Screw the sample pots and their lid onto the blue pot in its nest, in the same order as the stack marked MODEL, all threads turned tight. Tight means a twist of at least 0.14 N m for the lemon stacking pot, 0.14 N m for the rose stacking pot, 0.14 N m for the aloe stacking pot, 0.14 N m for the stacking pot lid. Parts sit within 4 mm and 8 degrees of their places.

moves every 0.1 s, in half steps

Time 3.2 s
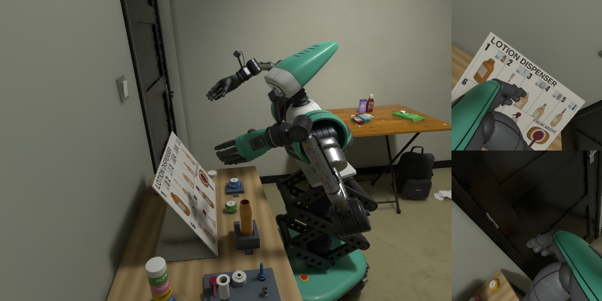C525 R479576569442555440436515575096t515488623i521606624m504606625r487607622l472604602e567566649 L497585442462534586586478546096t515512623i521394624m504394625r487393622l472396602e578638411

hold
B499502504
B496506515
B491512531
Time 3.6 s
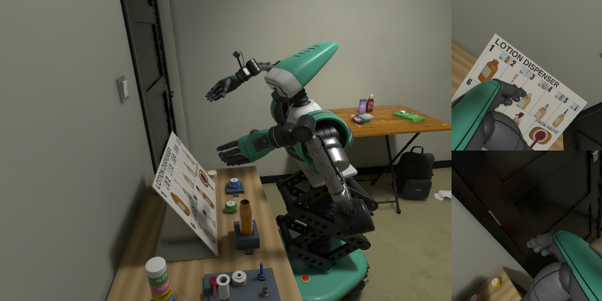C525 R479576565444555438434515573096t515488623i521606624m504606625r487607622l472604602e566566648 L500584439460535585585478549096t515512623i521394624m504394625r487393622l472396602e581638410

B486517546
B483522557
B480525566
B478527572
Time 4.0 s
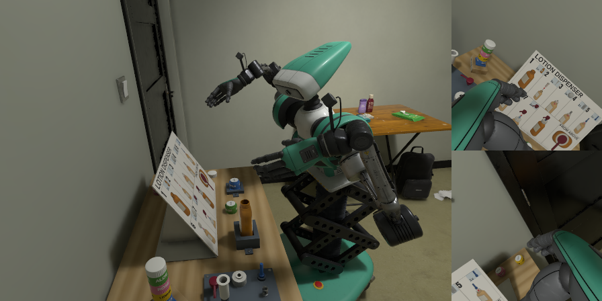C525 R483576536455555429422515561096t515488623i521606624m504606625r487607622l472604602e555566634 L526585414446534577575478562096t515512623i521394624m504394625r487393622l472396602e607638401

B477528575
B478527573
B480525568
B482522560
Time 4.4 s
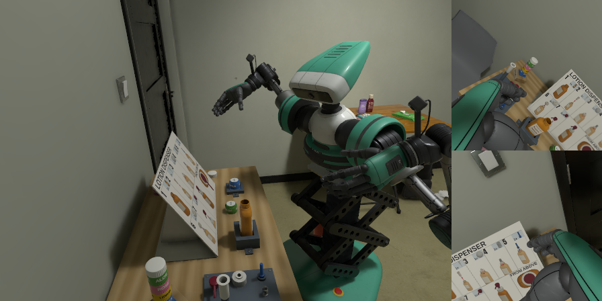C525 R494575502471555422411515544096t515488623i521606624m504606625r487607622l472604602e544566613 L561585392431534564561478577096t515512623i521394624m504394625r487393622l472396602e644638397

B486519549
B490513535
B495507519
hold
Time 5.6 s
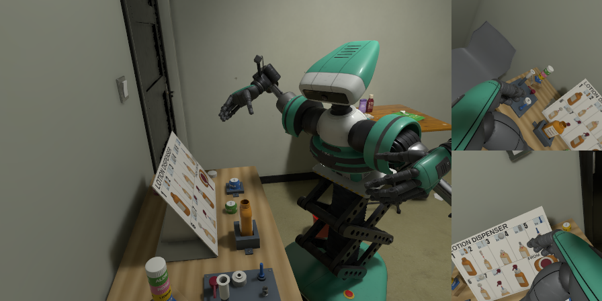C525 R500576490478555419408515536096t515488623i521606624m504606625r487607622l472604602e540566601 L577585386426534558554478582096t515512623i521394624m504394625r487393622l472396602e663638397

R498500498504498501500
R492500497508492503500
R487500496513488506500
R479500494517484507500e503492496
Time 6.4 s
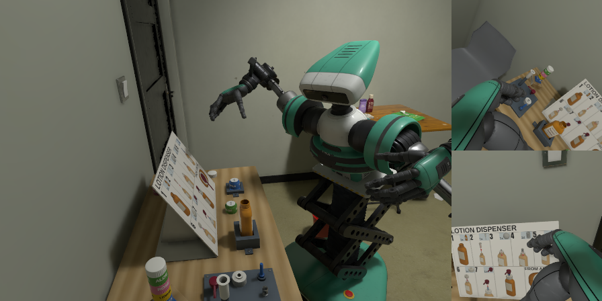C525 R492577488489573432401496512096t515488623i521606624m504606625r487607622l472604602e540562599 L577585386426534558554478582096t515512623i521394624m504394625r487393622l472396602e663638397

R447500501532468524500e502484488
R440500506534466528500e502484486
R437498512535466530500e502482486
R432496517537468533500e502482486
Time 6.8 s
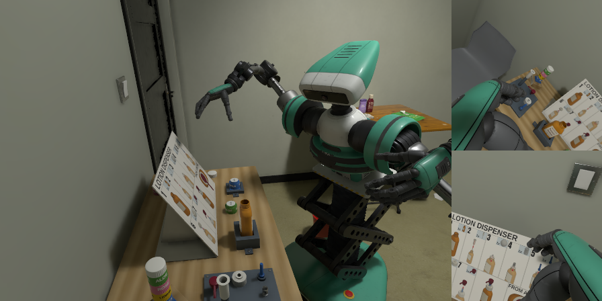C525 R479577490487585449404477485096t515488623i521606624m504606625r487607622l472604602e541559596 L577585386426534558554478582096t515512623i521394624m504394625r487393622l472396602e663638397

R430496520537470535500e502482486
R429496524534472536500e502484486
R430492529534474536500e504484489
R436492532533478534500e504486489
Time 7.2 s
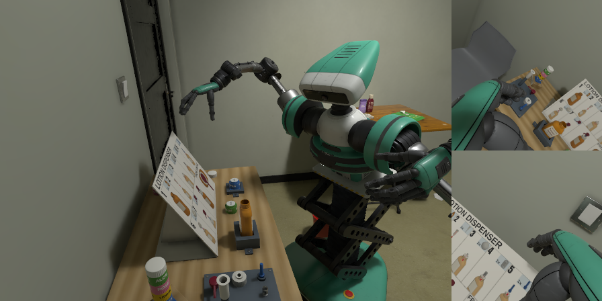C525 R464576496473591469417462459096t515488623i521606624m504606625r487607622l472604602e541555593 L577585386426534558554478582096t515512623i521394624m504394625r487393622l472396602e663638397

R440490530529482531500e502488490
R446488529526484529500e502488490
R455490525522488524500e503490492
R466492521519492519500e503492492
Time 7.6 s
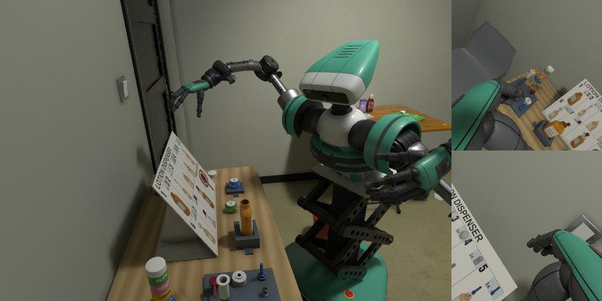C525 R453574502459589481430456443096t515488623i521606624m504606625r487607622l472604602e541553591 L577585386426534558554478582096t515512623i521394624m504394625r487393622l472396602e663638397

R477494514514494515500e503496496
R488496508
hold
R500498502500500502500
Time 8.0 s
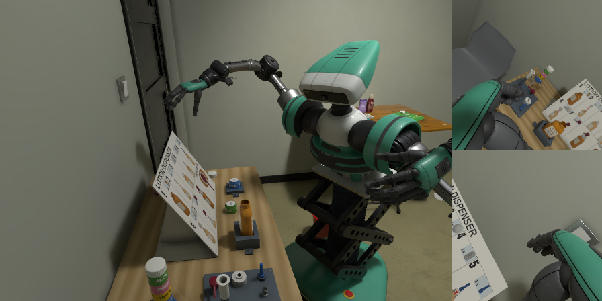C525 R450574504455588484434455440096t515488623i521606624m504606625r487607622l472604602e541553591 L577585386426534558554478582096t515512623i521394624m504394625r487393622l472396602e663638397

hold
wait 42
Rr500497501
Ri501500500m501500500r500476499l501488505
Ri502500500m502500500r501442481l504457504
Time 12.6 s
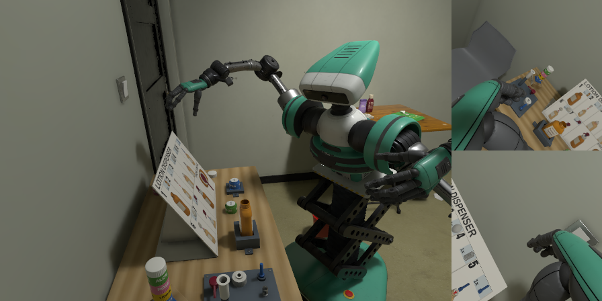C525 R450573504454588484434455440096t515488623i521606624m504606625r487598623l472601604e541553591 L577585386426534558554478582096t515512623i521394624m504394625r487393622l472396602e663638397

Ri502500500r502441455l507438480
Rr502465451l505452456
Rr501491469l502480458
Rl501498479
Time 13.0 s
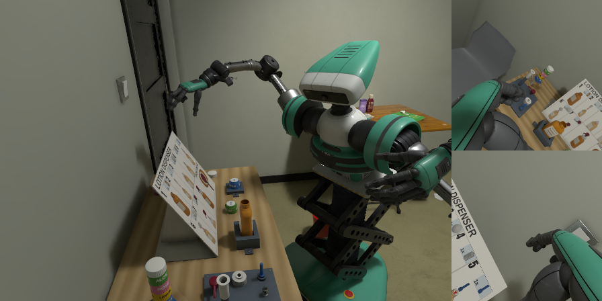C525 R450573504454588484434455440096t515488623i523606624m506606625r489540572l478537568e541553591 L577585386426534558554478582096t515512623i521394624m504394625r487393622l472396602e663638397

hold
R499504506t500504501i500493501m500496500r501500496l501501496
R491514527495500503500t500509501i500488501m500491500l500501497
R485526550491500507500t500511501i501486501m500488500
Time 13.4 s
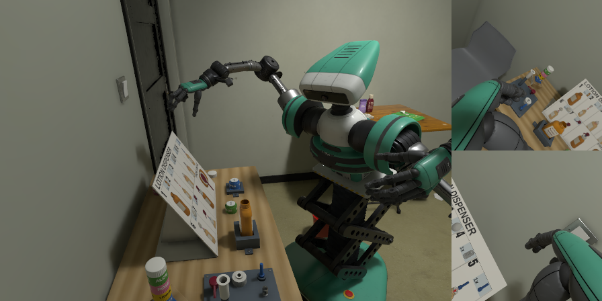C525 R449575506454587484434454440092t515492624i523598625m506602625r490540567l479539560e542554593 L577585386426534558554478581096t515512623i521394624m504394625r487393622l472396602e663638397

R477538573488498510500t500513500i501488500m500488500e508568562
R471550584486498512500t500512500i500496500m500488500e509586566
R466562590486498512500t500505500i500496500m500495500e512594563
R462570589486498508500t500505500i500497500m500495500e516578547
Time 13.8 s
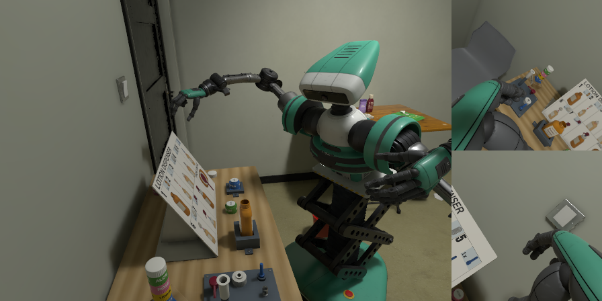C525 R443584523447581475439443445066t515506624i524588626m506588625r490540566l479539560e544571606 L577585386426534558554478581096t515512623i521394624m504394625r487393622l472396602e663639397

R459576584489498504500t500505500i500498500m500499500e515556531
R454584579494500499500t500501500
R448592566499500494500t500504500i500498500m500497500
R443598549505500485500t500499500i500499500m501498500
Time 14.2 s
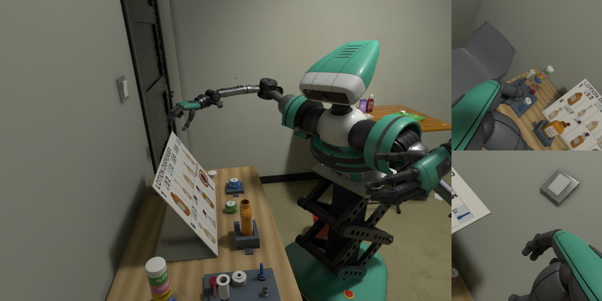C525 R434601538447579469440439447061t515510624i524585626m506586625r490540566l479539560e544584611 L577585386426534558554478582096t515512623i521394624m504394625r487393622l472396602e663638397

R441602522512498476500
R442602496520498469500t500499500
R444598474525498462500
R444592458528500456500e391622400
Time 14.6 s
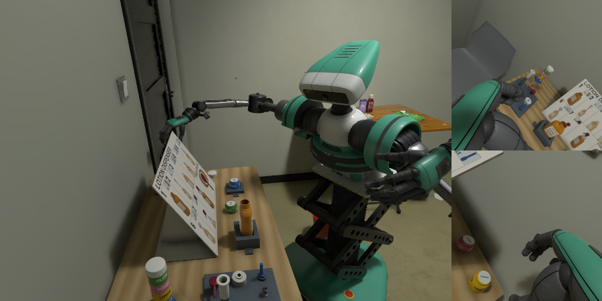C525 R423623539466592478431460440060t515509624i524584626m507584625r490540566l479539560e528603604 L577585386426534558554478582096t515512623i521394624m504394625r487393622l472396602e663638397

R449580443530502456500e392586372
R459562432531500461500e406540364
R473546443526500468500e431510383
R482526460518500479500
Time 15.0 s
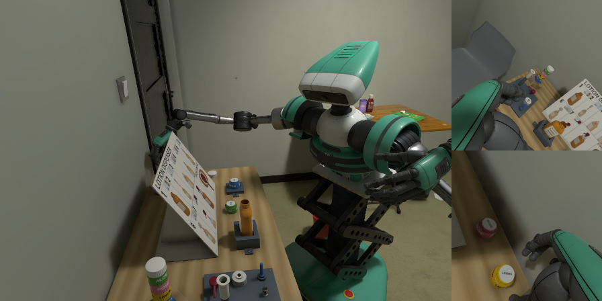C525 R416637528493600494425491435060t515509624i524584626m507584625r490540566l479539560e508615578 L577585386426534558554478582096t515512623i521394624m504394625r487393622l472396602e663639397

R491512482510502490500
hold
hold
hold
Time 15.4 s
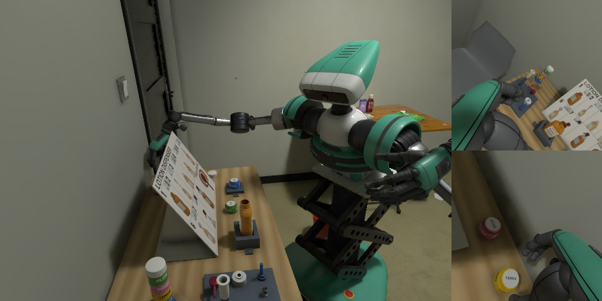C525 R414640524501600500424500435060t515509624i524584626m507584625r490540566l479539560e506614572 L577585386426534558554478582096t515512623i521394624m504394625r487393622l472396602e663638397

hold
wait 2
R500496500
hold
R500498500
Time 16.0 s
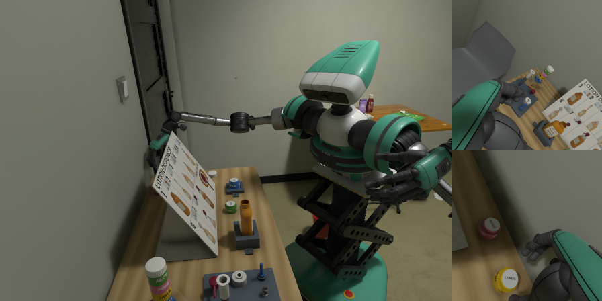C525 R414640525500600500424500435060t515509624i524584626m507584625r490540566l479539560e506614572 L577585386426534558554478582096t515512623i521394624m504394625r487393622l472396602e663638397

hold
hold
R502512500
R502530498m500499500
R502548498t500503500i500499500
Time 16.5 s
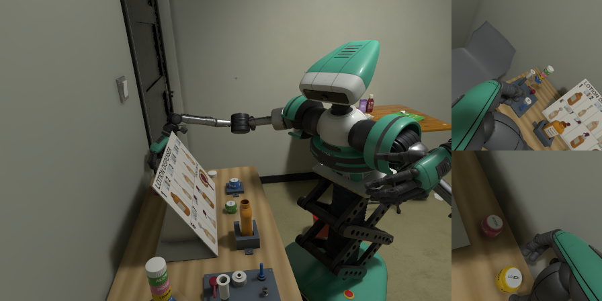C525 R414644524500600500424500435060t515509624i524584626m507584625r490540566l479539560e506615573 L577585386426534558554478582096t515512623i521394624m504394625r487393622l472396602e663638397

R502558500t500511499i500495499m499495499r500501498l500500498
R502554502t500505500i500496500m500495500r500501500l501500500
R502538500t499500500i500499500m500499500l500500501
R500520500t500507500i500495500m500496500r500500499l500501500
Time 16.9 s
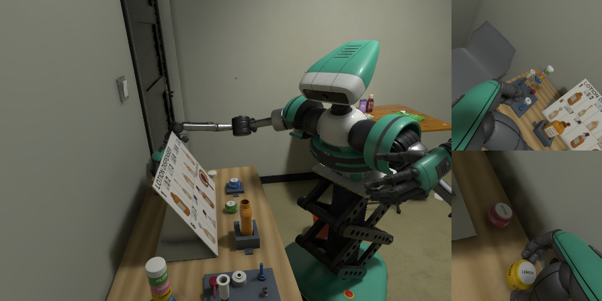C525 R415654524500600500424500435050t515515624i524581625m506580625r491541566l479539560e508619574 L577585386426534558554478582096t515512623i521394624m504394625r487393622l472396602e663638397

R500508500t500499500i500498500m500499500r499500500l500501500
Rt501506500i500496500m500496500r500500499l500500499
Rt500496500i500501500m500501500r500500501l500499500
Rt500499500i500499500m500499500
Rt500504500i500495500m500495500
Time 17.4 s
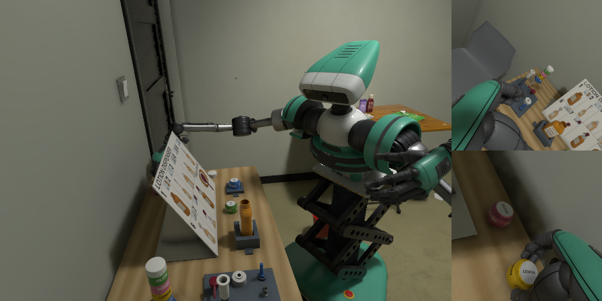C525 R414654524500600500424500435045t515517624i524577625m506577625r490540566l478539559e508619574 L577585386426534558554478582096t515512623i521394624m504394625r487393622l472396602e663638397

Rt500504500i500495500m500495500
Rt500504500i500495500m500495500
Rt500501500i500499500m500499500
Rt501512498i499495499m500495499r500500498l500501499
Rt501522495i499491498m500491497r500500497l501500497
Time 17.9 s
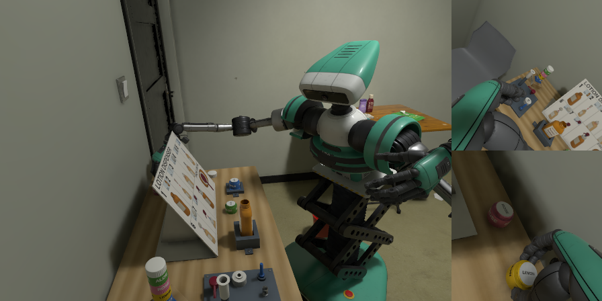C525 R414654524500600500424500435039t515520624i524573625m506574626r490540566l478539559e508619574 L577585386426534558554478582096t515512623i521394624m504394625r487393622l472396602e663638397

Rt502527493i499488497m499488496l501501497
Rt502525493r500500497
R500484500t502526493i498487497m500486496r500500497l501501498
R500462500l500500498
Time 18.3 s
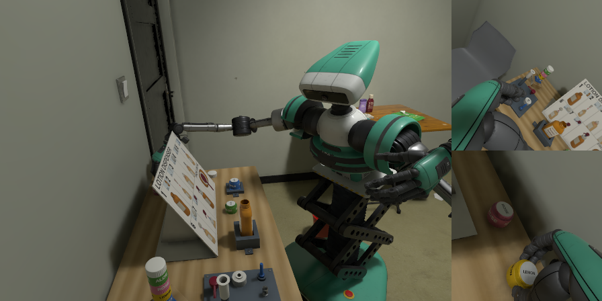C525 R414653524500600500424500435036t515522624i524572625m506574625r490540562l479540556e508619574 L577585386426534558554478582096t515512623i521394624m504394625r487393622l472396602e663638397

R504452501500482502500r500500497l500500498
R510462502501458506500
R524470502504430515500r500501497l500501498
R542466503508410526500
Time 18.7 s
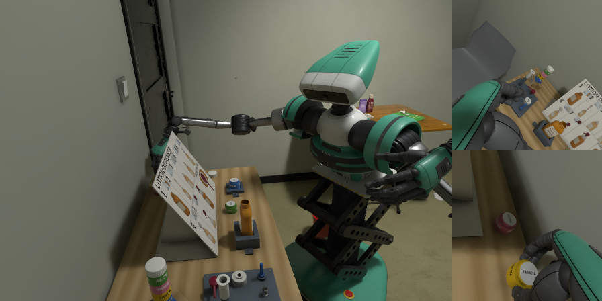C525 R417645524495600500445497417037t515521624i524572625m506573625r491541559l479540553e507617573 L577585386426534558554478582096t515512623i521394624m504394625r487393622l472396602e663638397

R560464506513398533500
R572462508516394535500r499501498l500501498e514490537
R580464506523392534500e514486535
R586466505527392531500
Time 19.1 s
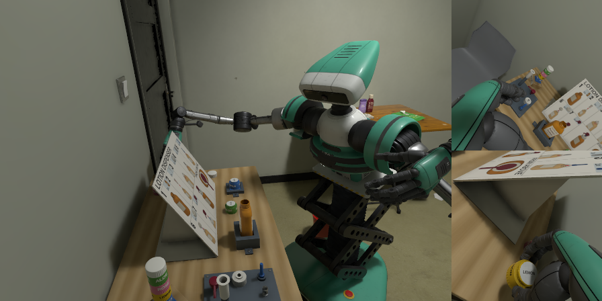C525 R429637526468595499516504401037t515521624i524572625m506573625r490542556l478542551e510615580 L577585386426534558554478581096t515512623i521394624m504394625r487393622l472396602e663639397

R594470498532394526500
R599472493537398521500
R603478481540400513500
R607480468544402505500e487476483
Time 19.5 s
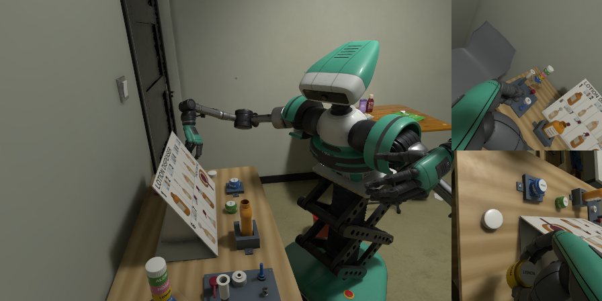C525 R449631524455589493574533442037t515521624i524572625m506573625r490542556l478542551e511613583 L577585386426534558554478582096t515512623i521394624m504394625r487393622l472396602e663638397

R605488457541408499500e483462479
R598494452536418494500e480456472
R590498446531426487500e479444466
R585504442527428482500e478428454
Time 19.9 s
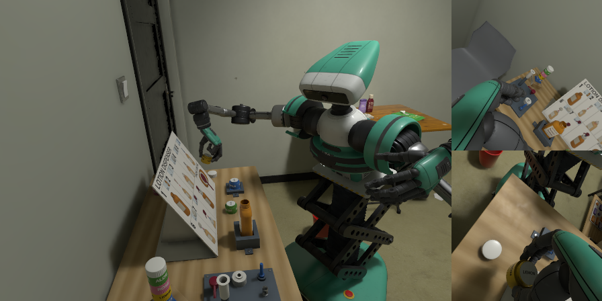C525 R469630513462592490592538504037t515521624i524572625m506573625r490542556l478542551e507604578 L577585386426534558554478582096t515512623i521394624m504394625r487393622l472396602e663639397

R581504439526428478500e480416442
R584504435527426472500e483410424
R583506433528422466500e488404403
R571504439524430466500e499408398 Le500502500
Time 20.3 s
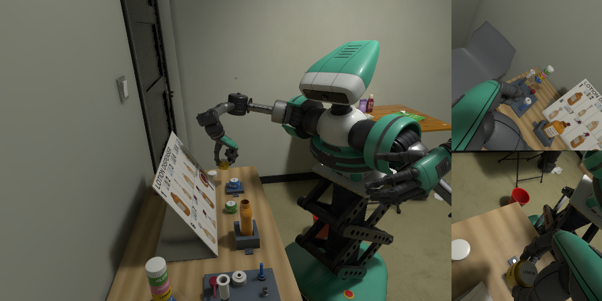C525 R487631500484599494580516558037t515521624i524572625m506573625r490542556l478542551e503586562 L577585386426534558554478582096t515512623i521394624m504394625r487393622l472396602e663639397

R555502453517446470500e507430410
R533500471510466479500e510454441
R514502488504484490500
hold
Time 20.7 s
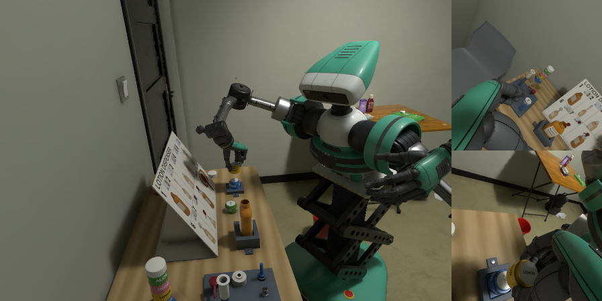C525 R496632493500600501562499579037t515521624i524572625m506573625r490542556l478542551e505575549 L577585386426534558554478581096t515512623i521394624m504394625r487393622l472396602e662639397

hold
hold
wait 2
R502500498
hold
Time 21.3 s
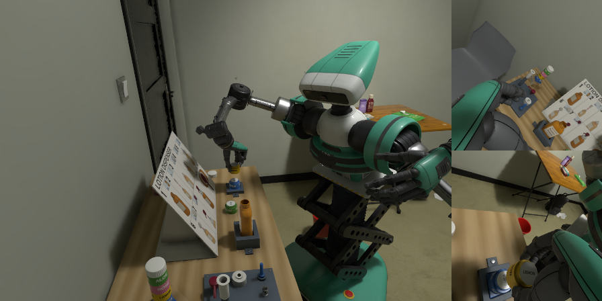C525 R496632493500600500562500579037t515521624i524572625m506573625r490542556l478542551e504575549 L577585386426534558554478582096t515512623i521394624m504394625r487393622l472396602e662639397

hold
R500502500
R495512503
R493526505
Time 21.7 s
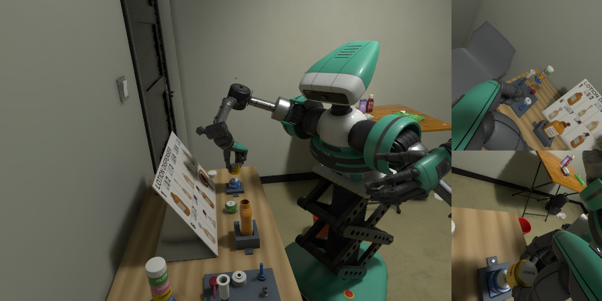C525 R496633493500600500562500579037t515521624i524572625m506573625r490542556l478542551e504576549 L577585386426534558554478582096t515512623i521394624m504394625r487393622l472396602e662639397

R493536507
R495540505
R498532502
R500522500
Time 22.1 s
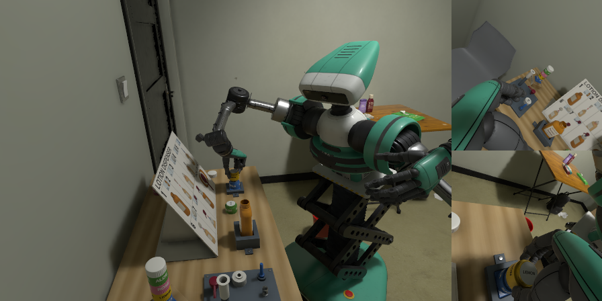C525 R494641494500600501562499579037t515521624i524572625m506573625r490542556l478542551e503579549 L577585386426534558554478582096t515512623i521394624m504394625r487393622l472396602e662639397

R502514500
R502510500498502500500
R500504500498518500500e501496506
R500500500500542500500
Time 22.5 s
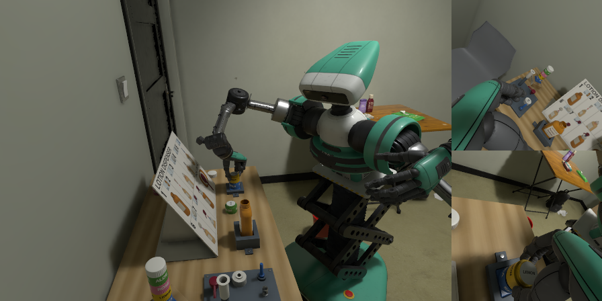C525 R495643493500600500565500576036t515521624i524572625m506573625r490542556l478542551e503580550 L577585386426534558554478582096t515512623i521394624m504394625r487393622l472396602e662639397

R500500502500574502500
R502502502500600502500e501508551
R502502502500612500500
R502502500500616500500
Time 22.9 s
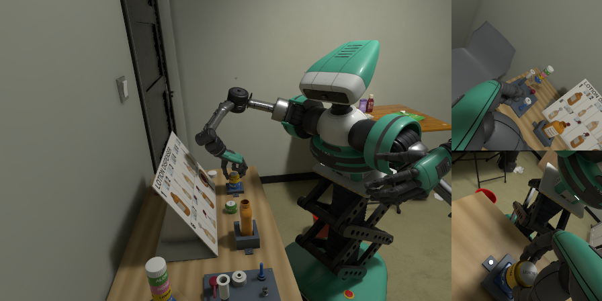C525 R495643494500600500598500521037t515521624i524572625m507573625r490542556l478542551e504582559 L577585386426534558554478582096t515512623i521394624m504394625r487393622l472396602e663638397

R502502498500616500500
R500502498498616500500
R500502498498616502500
R502502498500616502500e548518598
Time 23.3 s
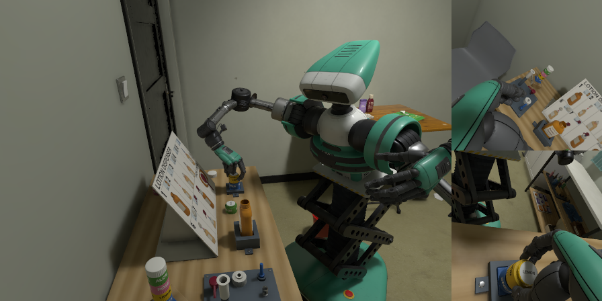C525 R495643494500600501581501442036t516521624i524572625m507573625r490542556l478542551e509586579 L577585386426534558554478581096t515512623i521394624m504394625r487393622l472396602e663638397

R502502498498616500500
R501502496498614500500
R501500496498608502500
R503500496500602502500
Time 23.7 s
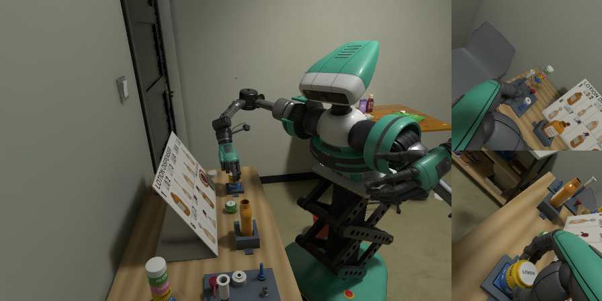C525 R495643494500600501513501401036t516521624i524572625m507573625r490542556l478542551e519591595 L577584386426534558554478581096t515512623i521394624m504394625r487393622l472396602e662639397

R503500496500596500500
R501500496500594500500
R500500498500594502500
R500500498500596502500
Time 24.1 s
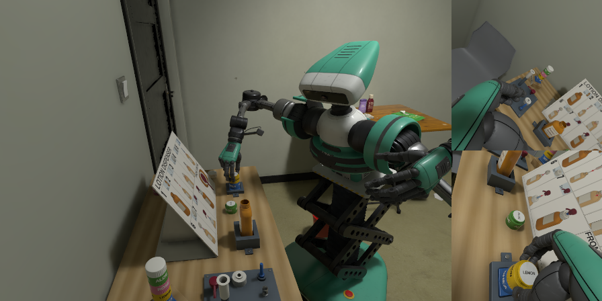C525 R495643494501600500447501415036t514521624i524572625m506573625r490542556l478542551e522593598 L577585386426534558554478582096t515512623i521394624m504394625r487393622l472396602e662639397

R500500498502600502500
R498500498502606502500
R496500499502612502500e448432400
R496500499502616502500
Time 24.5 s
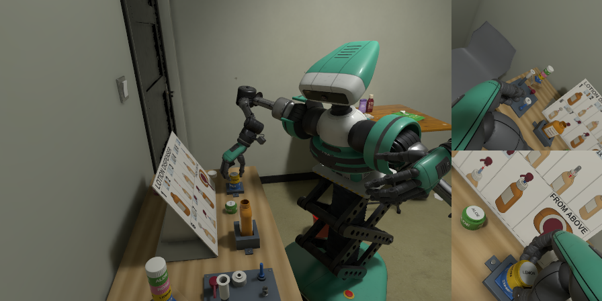C525 R495644493501600499403501474036t514521624i524572625m506573625r490542556l478542551e514583586 L577585386426534558554478582096t515512623i521394624m504394625r487393622l472396602e662639397

R496500499504618503500e455442373
R498500500504618501500
R498498500504616501500t504523494i499490498m499489496r500501500e475476388
R498498500504594501500t501510498i500496499m500495498
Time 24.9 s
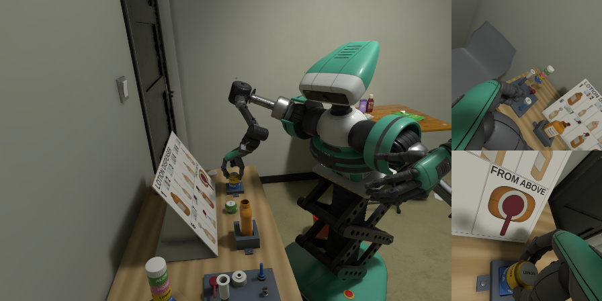C525 R495644493501600499416501554036t514521624i524572625m506573625r490542556l478542551e506575562 L577585386426534558554478582096t515512623i521394624m504394625r487393622l472396602e662639397

R500498500504566501500t500499500i500501500m501500500r500499500e493490444
R500500502502536500500m500501500r500499500
R500498500502514500500t500499500i499501500m500501500e502488486
R500498500t500498500i500502500m500502500
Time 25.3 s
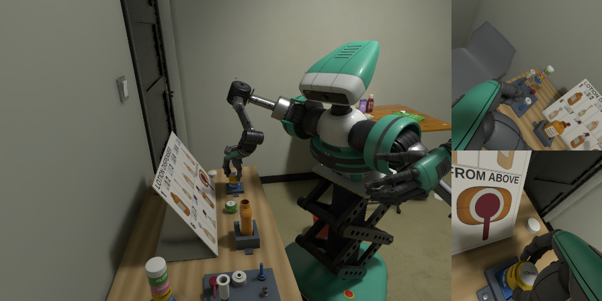C525 R495644493500600500437500578041t513519624i524573625m506575625r490541556l478542551e506574555 L577585386426534558554478582096t515512623i521394624m504394625r487393622l472396602e662639397

Rt501495500i500505500m500504500l500500501
Rr500498503l500499501
Rt501498500m500501500r500499506l501498505
Rl500499503
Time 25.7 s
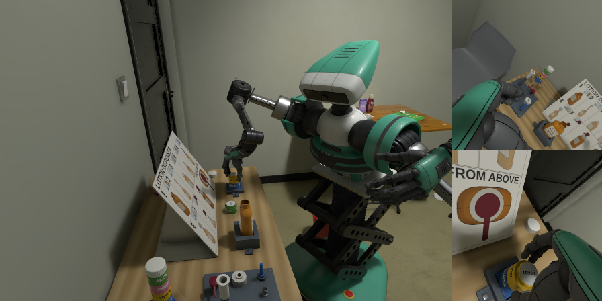C525 R495643493500600500437500578049t514514624i524578625m506579625r490540559l478540553e506573555 L577585386426534558554478582096t515512623i521394624m504394625r487393622l472396602e663639397

R500500502r500500503l501499505
Rr500500502l500499504
Rr500500502l501499504
Rr500500502l500500502
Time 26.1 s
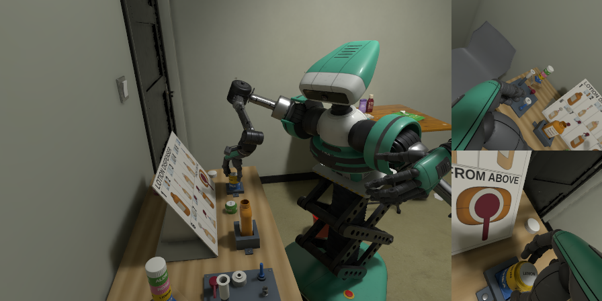C525 R494644493500600500437500578049t515515624i524578625m507578625r490540564l479539559e506573555 L577585386426534558554478582096t515512623i521394624m504394625r487393622l472396602e663639397

Rr500500502
R500500500500494500500t500499500i500502500m500502500r500500502l500500501
R500498500500476500500
R502498500500450500500
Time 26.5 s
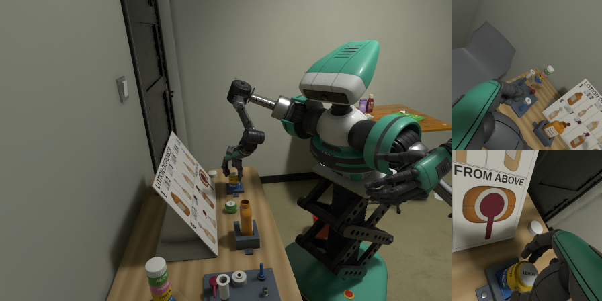C525 R494643493500600500428500570051t514514624i524580625m507580625r490540566l478539560e506573556 L577585386426534558554478582096t515512623i521394624m504394625r487393622l472396602e663639397

R502500500498418500500
R502500500498394500500e520512595
R502498500498384500500
R504498499498384500500
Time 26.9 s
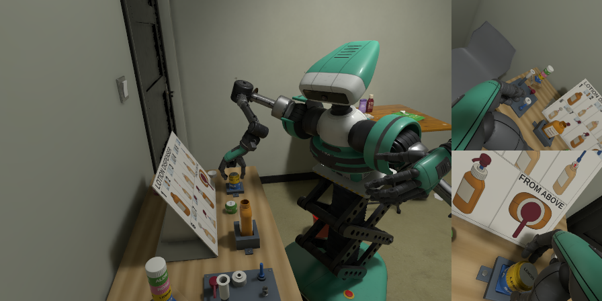C525 R494644493501600500400501503051t514514624i524580625m507580625r490540566l478539560e510576573 L577585386426534558554478581096t515512623i521394624m504394625r487393622l472396602e662639397

R504498499498384500500
R502500500498386500500
R500500502498392502500
R500500502498396502500
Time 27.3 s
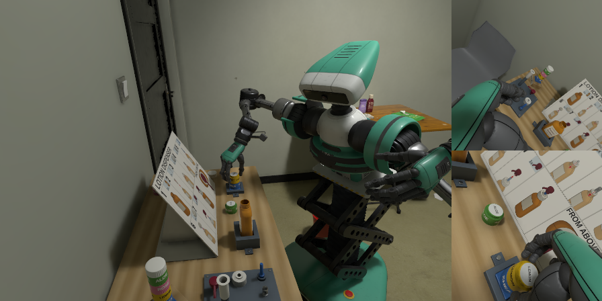C525 R495644494500600501428501430051t514514624i524580625m507580625r490540566l478539560e519590594 L577585386426534558554478581096t515512623i521394624m504394625r487393622l472396602e662639397

R500500500498400500500
R498498500498404498500
R498498502498404498500
R498500502498404498500
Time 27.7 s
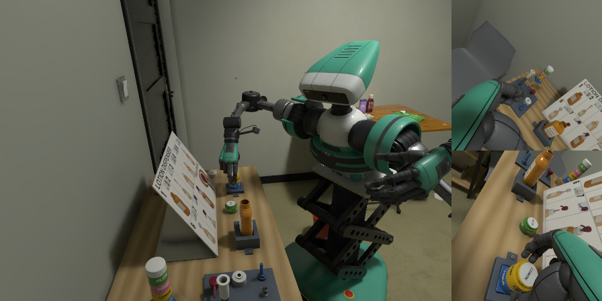C525 R495644494500600501490501400051t514514624i524580625m507580625r490540566l478539560e522594598 L577585386426534558554478582096t515512623i521394624m504394625r487393622l472396602e662639397

R498500502498402498500
R498500502498394498500
R498500502498386500500
R498500500498384500500
